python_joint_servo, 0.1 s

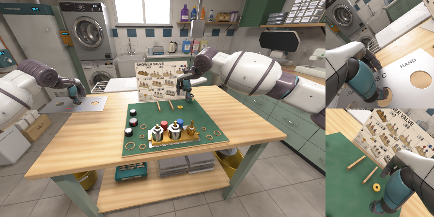R joints 116 51 -75 94 70 -68 31, 860 -245 148, -1 1 -100, 97 24 0, 48, tips 22 11 153, 21 105 155, 9 54 93. L joints 97 49 -50 89 49 -69 32, 924 345 143, 19 0 -98, -98 0 -19, 50, tips 22 -23 153, 30 -93 155, 6 -93 155. Torso joints 388. Base. Head -10 33. Camera 240 -15 478, 83 -14 -55, -17 -99 0
right.servo_j([2.017, 0.891, -1.312, 1.643, 1.224, -1.192, 0.532])
right.gripper.move(0.048)
right.move_thumb(0.022, 0.011, 0.153)
right.move_index(0.021, 0.105, 0.155)
right.move_middle(0.009, 0.054, 0.093)
left.servo_j([1.690, 0.860, -0.872, 1.560, 0.853, -1.206, 0.554])
left.gripper.move(0.050)
left.move_thumb(0.022, -0.023, 0.153)
left.move_index(0.030, -0.093, 0.155)
left.move_middle(0.006, -0.093, 0.155)
torso.move(0.388)
base.move(0.000, 0.000, 0.000)
head.move(-0.173, 0.576)

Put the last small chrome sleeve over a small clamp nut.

right.servo_j([2.003, 0.870, -1.305, 1.508, 1.248, -1.143, 0.417])
right.gripper.move(0.049)
right.move_thumb(0.022, 0.010, 0.153)
left.servo_j([1.693, 0.858, -0.872, 1.557, 0.858, -1.212, 0.552])
left.gripper.move(0.035)
left.move_thumb(0.022, -0.037, 0.151)
left.move_index(0.030, -0.083, 0.153)
left.move_middle(0.006, -0.090, 0.154)
head.move(-0.173, 0.579)
